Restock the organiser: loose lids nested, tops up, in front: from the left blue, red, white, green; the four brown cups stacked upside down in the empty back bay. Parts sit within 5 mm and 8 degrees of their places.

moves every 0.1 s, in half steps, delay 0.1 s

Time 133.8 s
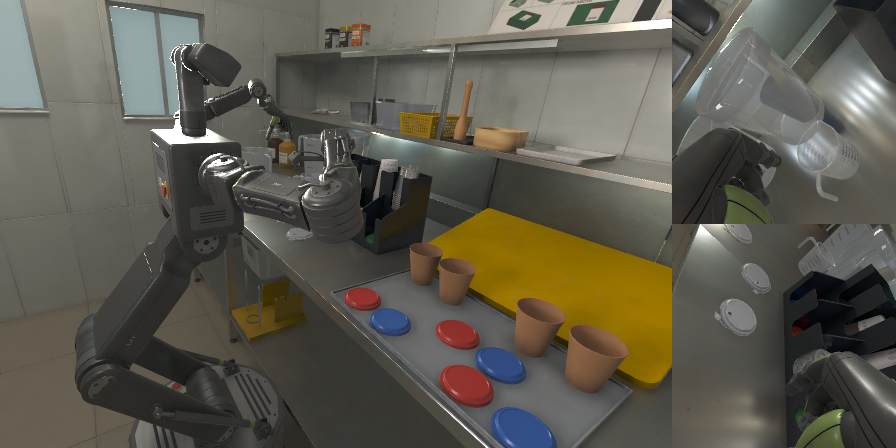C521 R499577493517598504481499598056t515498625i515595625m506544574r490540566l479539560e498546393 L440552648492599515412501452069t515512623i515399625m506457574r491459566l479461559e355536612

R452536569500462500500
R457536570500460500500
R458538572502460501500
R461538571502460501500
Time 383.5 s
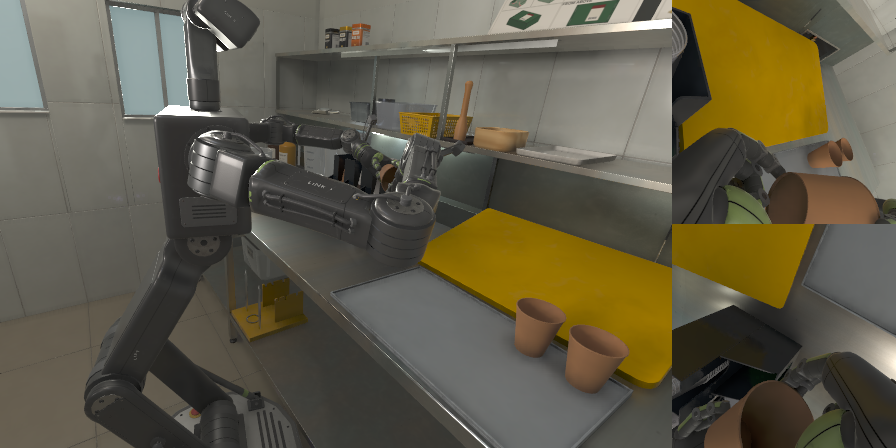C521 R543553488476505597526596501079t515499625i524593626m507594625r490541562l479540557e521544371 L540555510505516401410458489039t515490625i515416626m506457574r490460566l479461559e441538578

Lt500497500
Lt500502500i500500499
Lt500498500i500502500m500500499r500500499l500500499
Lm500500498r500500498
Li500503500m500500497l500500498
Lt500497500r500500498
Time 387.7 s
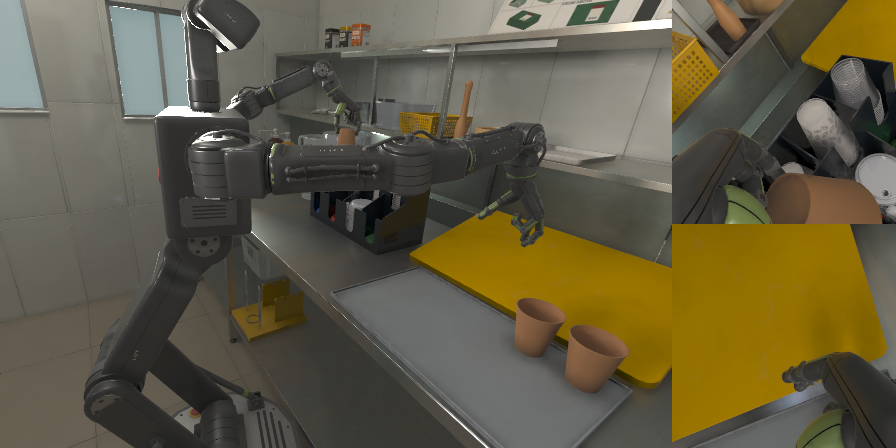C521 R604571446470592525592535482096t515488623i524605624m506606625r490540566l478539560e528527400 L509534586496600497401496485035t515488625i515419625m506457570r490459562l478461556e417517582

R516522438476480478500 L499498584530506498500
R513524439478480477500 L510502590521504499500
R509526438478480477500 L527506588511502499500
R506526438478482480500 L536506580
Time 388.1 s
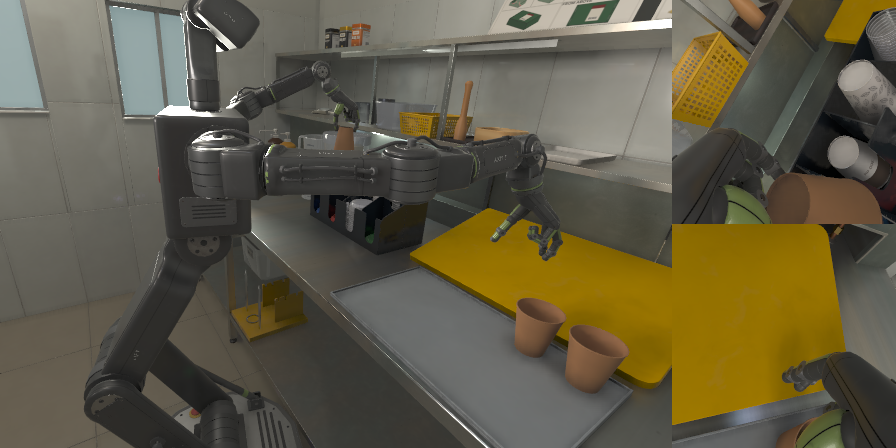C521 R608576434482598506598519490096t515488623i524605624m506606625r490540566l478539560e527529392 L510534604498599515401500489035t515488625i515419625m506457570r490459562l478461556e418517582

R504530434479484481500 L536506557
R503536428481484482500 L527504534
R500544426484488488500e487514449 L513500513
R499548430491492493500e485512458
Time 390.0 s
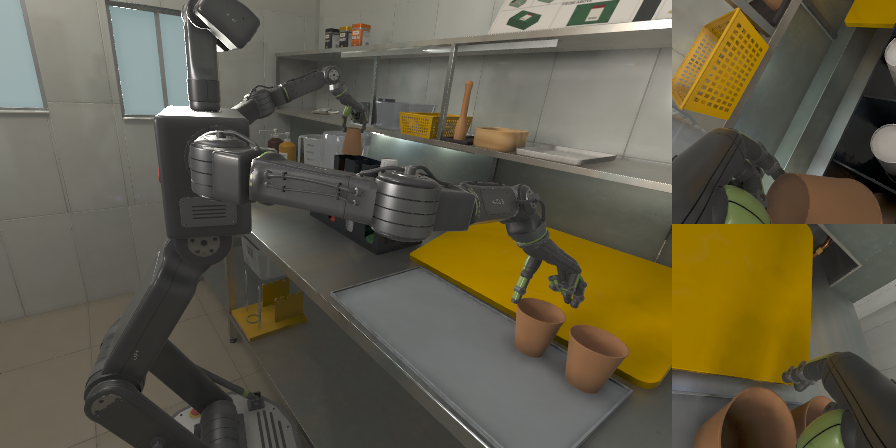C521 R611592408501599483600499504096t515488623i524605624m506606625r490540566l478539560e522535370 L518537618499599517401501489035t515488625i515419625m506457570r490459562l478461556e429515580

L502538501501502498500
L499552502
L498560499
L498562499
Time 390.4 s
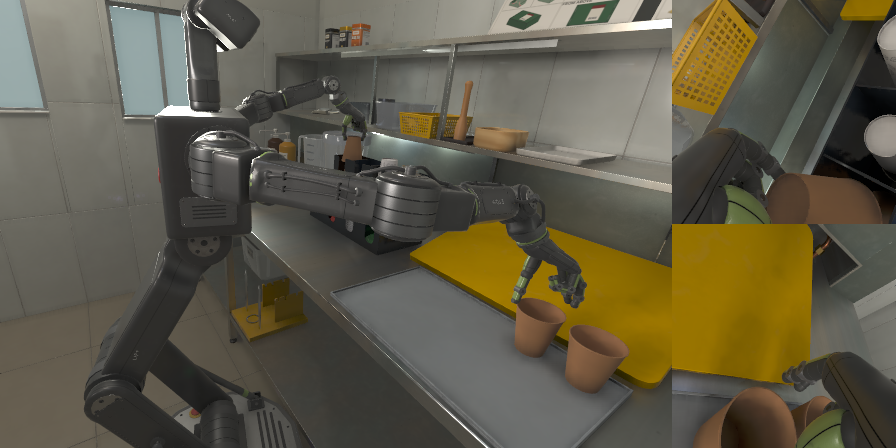C521 R611592408501599483600499504096t515488623i524605624m506606625r490540566l478539560e522535370 L518548619500598518400502490035t515488625i515419625m506457570r490459562l478461556e427520582

L498562499
L497560498
L497558498
L498550499
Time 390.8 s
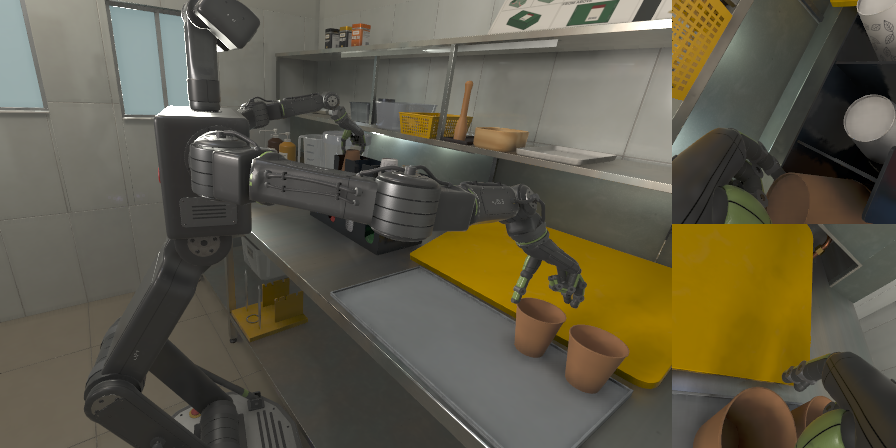C521 R611592408501599483600499504096t515488623i524605624m506606625r490540566l478539560e522535370 L518562619500598517401501490035t515488625i515419625m506457570r490459562l478461556e424526583

L498542499e497510500
L498534499e500504500
L498526496
L498516496i501503500
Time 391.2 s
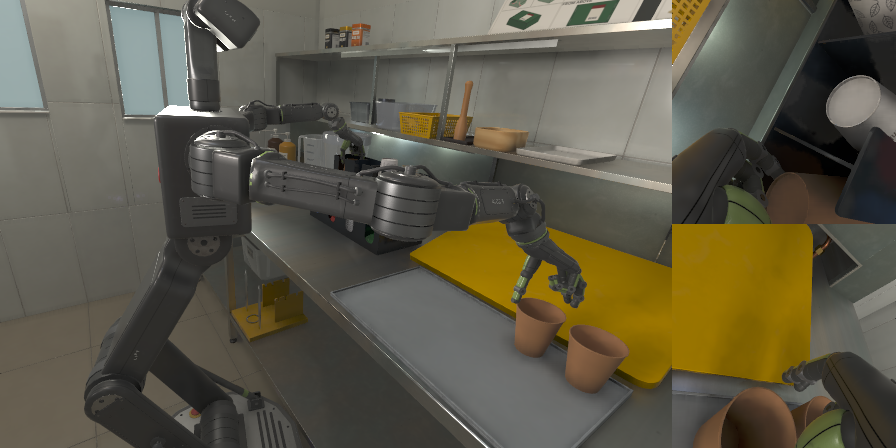C521 R611592408501599483600499504096t515488623i524605624m506606625r490540566l478539560e522535370 L518569619500598518401502490035t515488625i515419625m506457570r490459562l478461556e423527583

L498510499
hold
hold
hold
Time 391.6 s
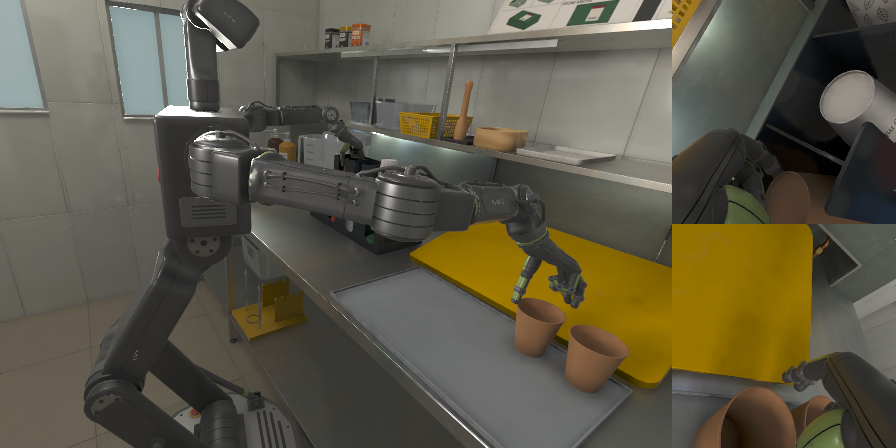C521 R611592408501599483600499504096t515488623i524605624m506606625r490540566l478539560e522535370 L518571619500598518401502490037t515489625i515418625m506457570r490459562l478461556e423528583

R497508500
R498516499498500499500
R497524498
R497526498
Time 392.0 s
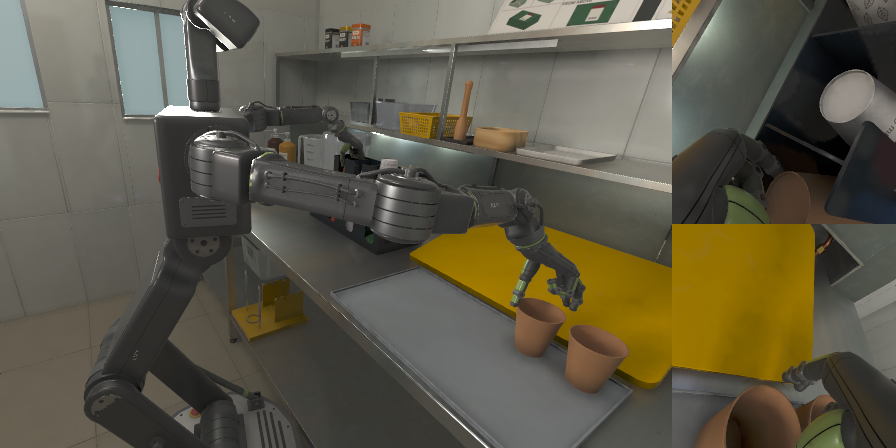C521 R611596408502598483600499504096t515488623i524605624m506606625r490540566l478539560e522537371 L518571619500598517401502490037t515489625i515418625m506457570r490459562l478461556e423528583

R498522499
R498514499
R498506499500500500500
hold
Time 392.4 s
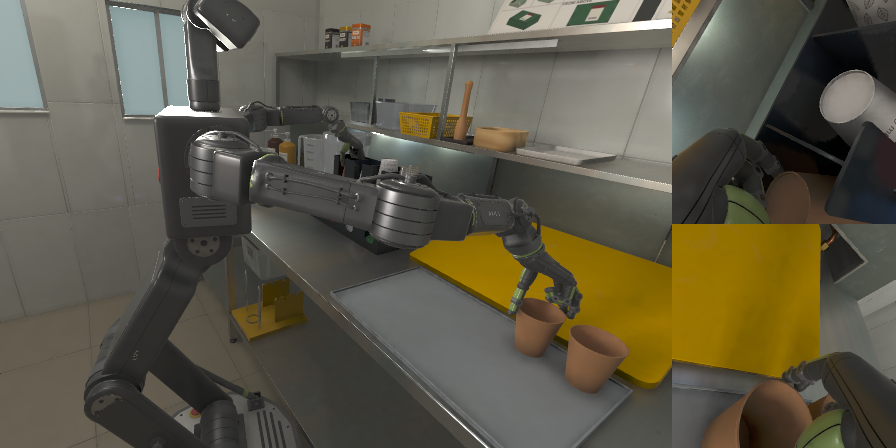C521 R611599408502598482600499504096t515488623i524605624m506606625r490540566l478539560e522538371 L518571619500598517401502490037t515489625i515418625m506457570r490459562l478461556e423528583

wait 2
Rt500510501i500495501m500495500
hold
Ri500494501m500495500
Rt500503500m500495500
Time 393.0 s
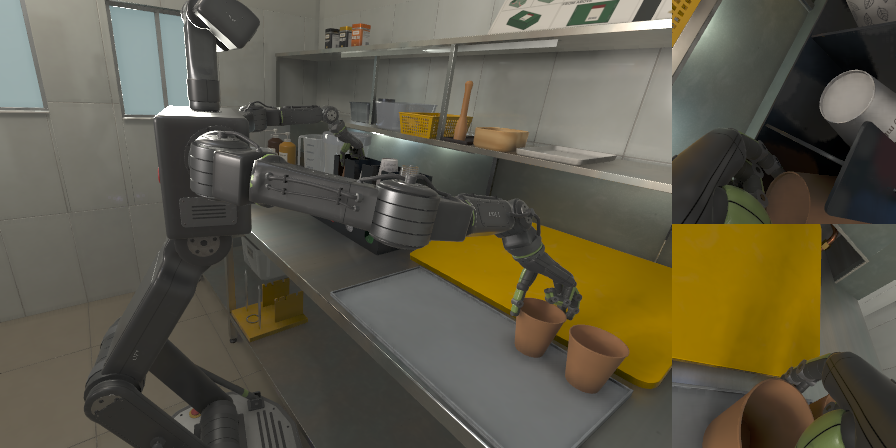C521 R611599408502598482600499504091t515496624i524601625m506603625r490540566l478539560e522539371 L518571619500598517401502490037t515489625i515418625m506457570r490459562l478461556e423528583

Rt500501500i499500500m500495500
Rm500495500
Rt500503501m501500500
Rt500507501i500498500m500499500r500500499l500501499
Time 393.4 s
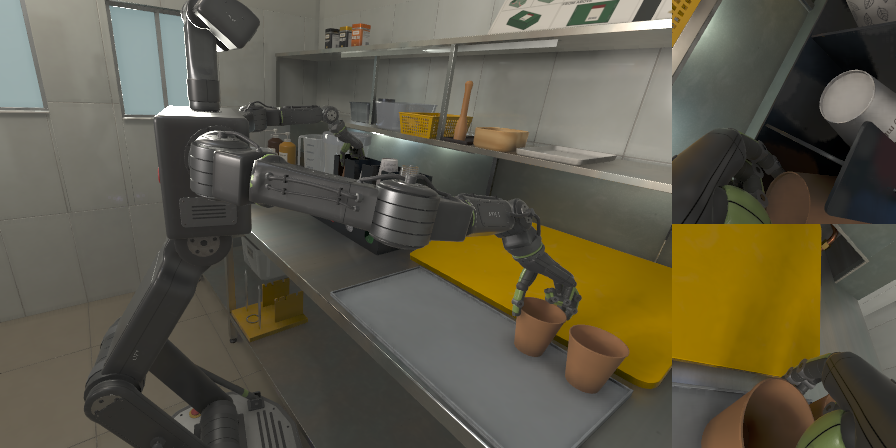C521 R611599408502598482600499504087t515497624i523601625m506597625r490540566l478539560e522539371 L518571619500598517401502490037t515489625i515418625m506457570r490459562l478461556e423528583

Rr500501498l501501498
Rt499505500
Rr500501498l500500498
Rt500503500
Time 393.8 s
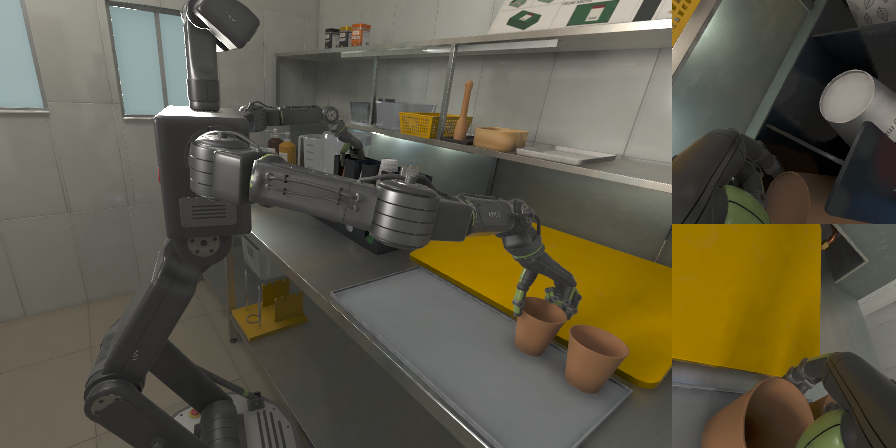C521 R611599408502598482600499504085t515500624i523600625m506599625r490541564l479540558e522539371 L518571619500598517401502490037t515489625i515418625m506457570r490459562l478461556e423528583

Lt501496500i500504500
R498494499 Lt501498500i500502500
R498486499 L498500496t499500500i501500500
R494470501 Lt500502500i500498500
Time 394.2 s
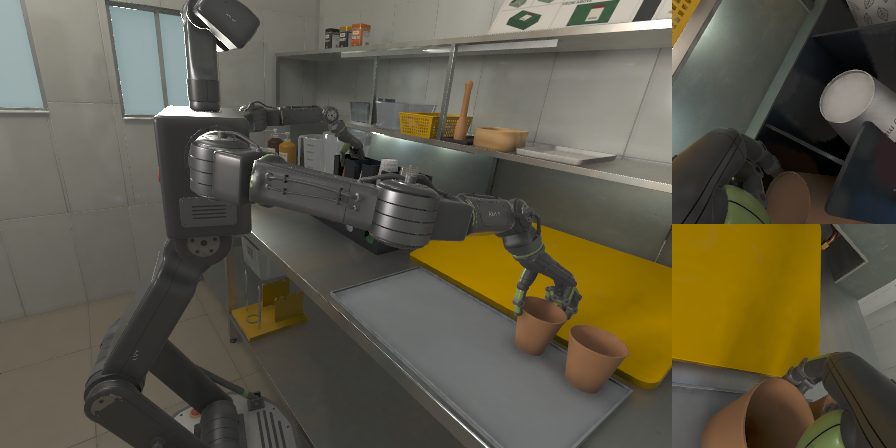C521 R611598408501598482600499504084t515500624i523600625m506598625r490541563l478539557e522538371 L519571619500598517401502490037t515489625i515418625m506457570r490459562l478461556e423528583

R489450501 L497498498t500504500i500496500
R478432505502502501500 L498494499t500507500i499492500m500500501r500500501l500500501
R461424510505504504500 L498490499i500494500m500500502r500500502l500500502
R448426514509506507500e491462480 L497486498m500500503
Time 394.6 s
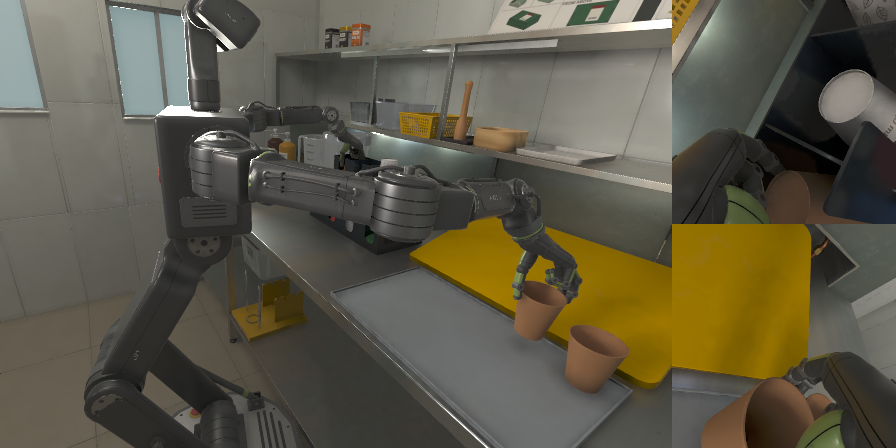C521 R606586409500599484600500503084t515500624i523600625m506598625r490541563l478539557e520533367 L518571619500598517401502490047t515496625i515410625m506457571r490459563l478461557e423528583

R441436517513510513500 L498482496r500500502l501500502
R439450518519516518500t501504501i500497501m500496501r500500499 L497468498500498500500m500500502
R442460518522518520500 L497444498
R445468520522520523500 L489430491r500501501
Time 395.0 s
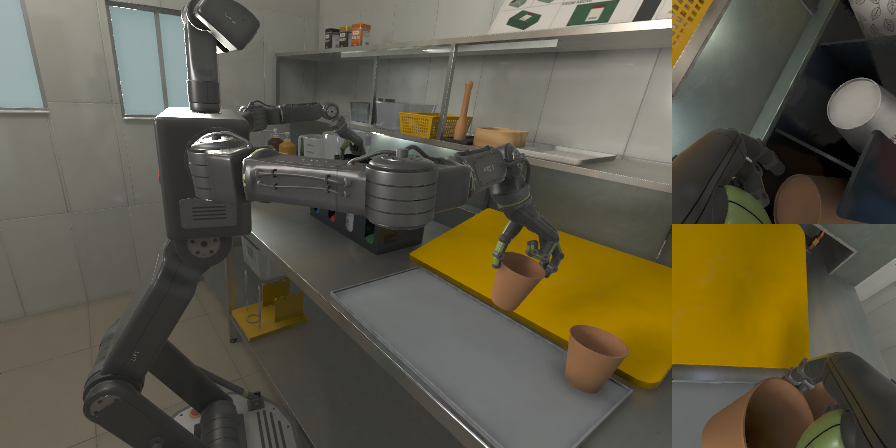C521 R593575414488599498599511494083t516500624i523599626m506597626r490541562l478539557e518528363 L518564619500599517401502489048t515496625i515410625m506457574r490459565l479461559e423526583

R448470520524520524500 L477424481e486474499
R448474523525520523500 L458434469498498499500
R447474524524520522500 L442452454496498499500
R446478529524520522500 L437468444486498502500
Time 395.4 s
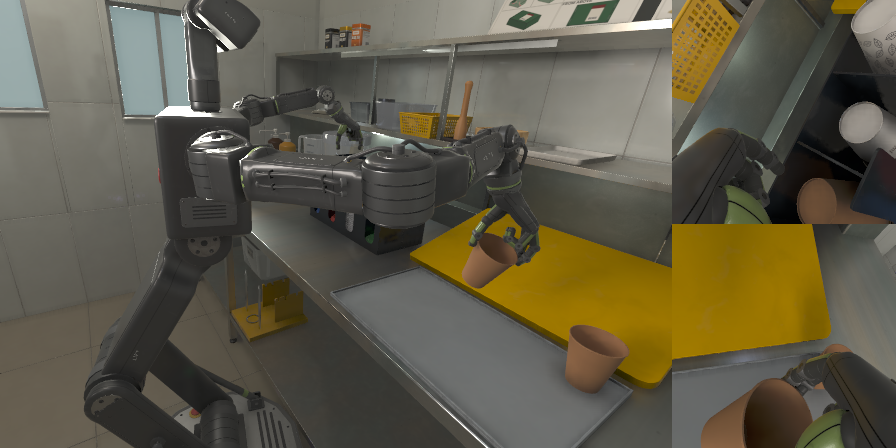C521 R582569421473595518594530483082t516500625i523598626m506597626r490541562l478539557e517526361 L510551613500599516401502488049t515497625i515410625m506457574r490460566l479461559e415523583

R448478530525520523500 L448470443478496503500
R451480532525518523500 L469472442469494503500
R455482533524518522500 L491470441465494505500
R456484536524520522500t499503500m500498499 L506468441462494506500
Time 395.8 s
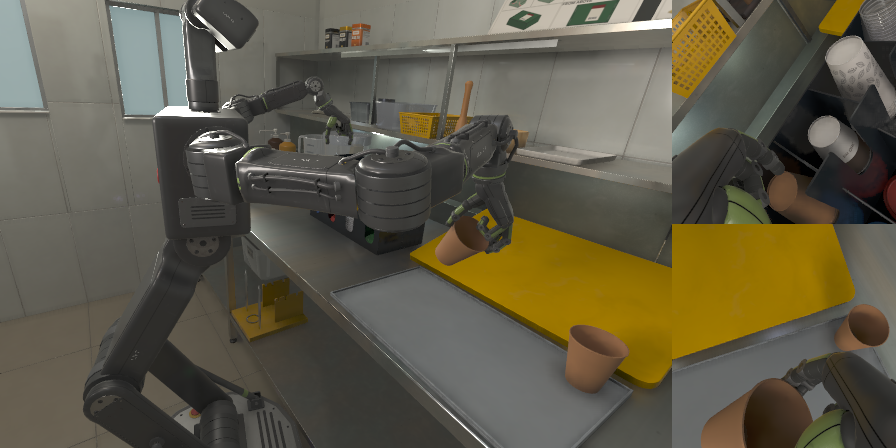C521 R572565428464586537586546478082t516501625i523598626m506596626r490541562l478539557e516527359 L503546602498600499401498485049t515497625i515410625m506457574r490460566l479461559e410524583

R456484539524520522500 L517466440461494504500
R456484539525520523500 L522470441461494504500
R456484542527520521500 L526474442462494506500e537482496
R459486544525520520500 L531478443462492506500
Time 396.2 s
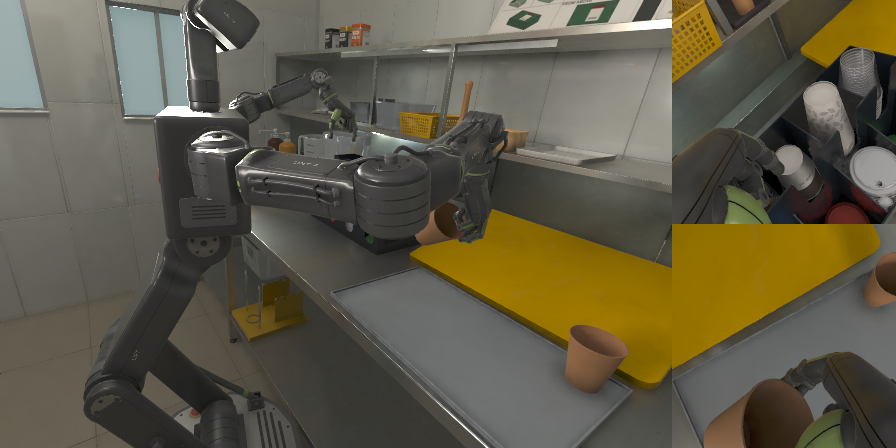C521 R563561438459571557574563476081t515501624i523598626m506596625r490541562l478539557e515528358 L507540588495596471402489482049t515497625i515410625m506457574r490460566l479461559e416521583

R461488548524518522500 L535482441461492504500
R464490551524518522500 L536492442462492503500
R468490553525520520500e500510500 L538498443463494504500
R468490553527520521500e500508500 L538504443463494504500
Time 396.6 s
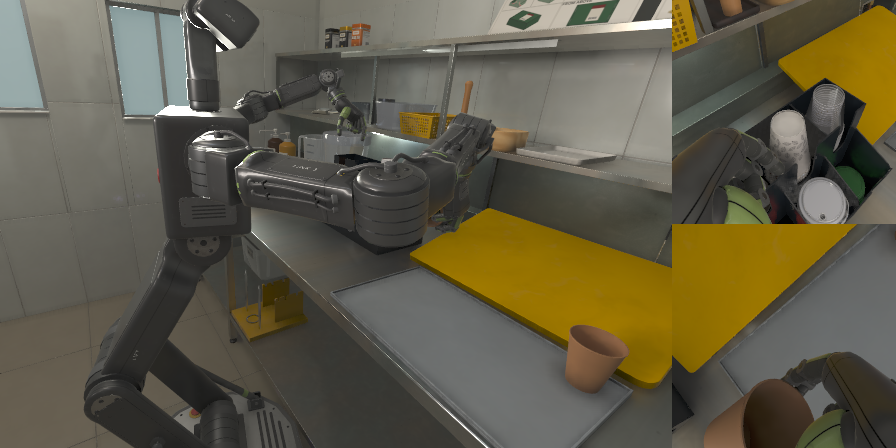C521 R555558451459550577558579479081t515501624i523598626m506596625r490541562l478539557e515531357 L515537573493581442404479481049t515497625i515410625m506457574r490460566l479461559e425520582

R468490553525518523500 L539508442462492503500
R469492555524518522500 L538514443461492504500
R471492559525520520500 L536518442461492504500
R473492563525520520500 L535522443463492504500
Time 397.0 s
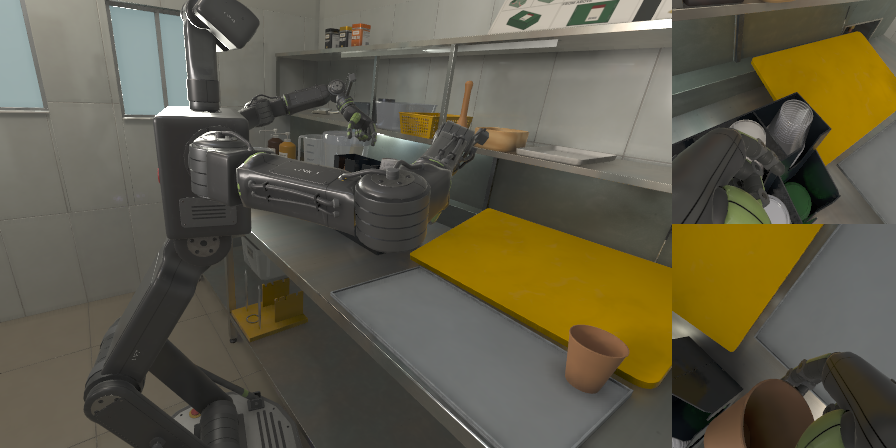C521 R549556464465528589542590488081t515501624i523598626m506596625r490541562l478539557e516534359 L524540560495561421406470483049t515497625i515410625m506457574r490460566l479461559e430524581

R475492567524520522500 L535526443463494504500e518522497
R475492572522518520500 L535530443462492503500e520526498
R476494575519514515500 L533532442462492503500e522530497
R480494566512508510500 L533532437463494504500
